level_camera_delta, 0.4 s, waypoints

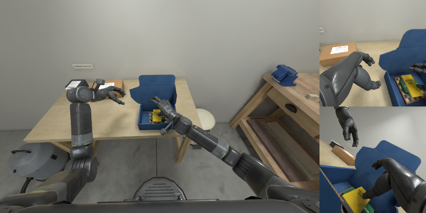R -23 506 446, -44 67 60, -39 -75 54, 90, tips 15 -6 124, 24 99 125, 7 99 126, -10 40 66, -21 39 60. L -221 442 461, 61 78 12, 17 1 -98, 60, tips 15 -9 124, 24 -84 126, 7 -84 125, -10 -40 66, -21 -39 59. Base. Head -1 48. Camera 1480, 0 74 67, 100 0 0

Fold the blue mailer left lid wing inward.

R494527515498500498499t500500500i500500500m500500500r500500500l500500500 L550505532498498497501t500500500i500500500m500500500r500500500l499500499 B500500500
